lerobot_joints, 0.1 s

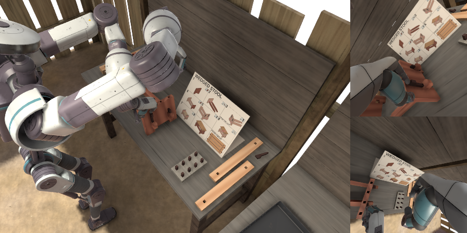R joints 145 33 -125 104 104 -96 79, 603 -192 451, -55 -20 -81, 76 -53 -38, 19, tips 24 31 133, 25 85 135, 9 54 93. L joints 111 2 -113 119 56 -98 114, 481 -140 188, 2 28 -96, -100 1 -2, 16, tips 21 -33 153, 23 -83 155, 9 -54 93. Torso joints 532. Base. Camera 53 -946 1323, 37 48 -79, 79 -61 0
{"right_j1.pos": 144.6, "right_j2.pos": 32.6, "right_j3.pos": -125.5, "right_j4.pos": 104.1, "right_j5.pos": 104.0, "right_j6.pos": -96.4, "right_j7.pos": 78.6, "right_grip.pos": 16, "right_thumb_x.pos": 24.3, "right_thumb_y.pos": 30.8, "right_thumb_z.pos": 133.2, "right_index_x.pos": 25.4, "right_index_y.pos": 85.3, "right_index_z.pos": 135.3, "right_middle_x.pos": 8.7, "right_middle_y.pos": 54.3, "right_middle_z.pos": 92.8, "left_j1.pos": 110.7, "left_j2.pos": 2.2, "left_j3.pos": -113.2, "left_j4.pos": 118.8, "left_j5.pos": 56.5, "left_j6.pos": -98.2, "left_j7.pos": 114.3, "left_grip.pos": 13, "left_thumb_x.pos": 21.1, "left_thumb_y.pos": -32.9, "left_thumb_z.pos": 153.3, "left_index_x.pos": 22.7, "left_index_y.pos": -83.4, "left_index_z.pos": 154.9, "left_middle_x.pos": 8.9, "left_middle_y.pos": -54.3, "left_middle_z.pos": 92.8, "t1.pos": 532.1, "forward.pos": 0.0, "left.pos": 0.0, "turn_left.pos": 0.0}

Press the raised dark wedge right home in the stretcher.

{"right_j1.pos": 144.8, "right_j2.pos": 32.6, "right_j3.pos": -125.4, "right_j4.pos": 103.9, "right_j5.pos": 104.0, "right_j6.pos": -96.5, "right_j7.pos": 78.4, "right_grip.pos": 16, "right_thumb_x.pos": 23.6, "right_thumb_y.pos": 30.4, "right_thumb_z.pos": 133.6, "right_index_x.pos": 25.9, "right_index_y.pos": 84.7, "right_index_z.pos": 135.3, "right_middle_x.pos": 8.8, "right_middle_y.pos": 54.4, "right_middle_z.pos": 93.0, "left_j1.pos": 110.1, "left_j2.pos": 2.4, "left_j3.pos": -113.7, "left_j4.pos": 118.3, "left_j5.pos": 56.4, "left_j6.pos": -97.4, "left_j7.pos": 113.8, "left_grip.pos": 13, "left_thumb_x.pos": 21.2, "left_thumb_y.pos": -33.0, "left_thumb_z.pos": 153.3, "left_index_x.pos": 22.7, "left_index_y.pos": -83.6, "left_index_z.pos": 155.3, "left_middle_x.pos": 8.9, "left_middle_y.pos": -54.3, "left_middle_z.pos": 92.9, "t1.pos": 531.0, "forward.pos": 0.0, "left.pos": 0.0, "turn_left.pos": 0.0}
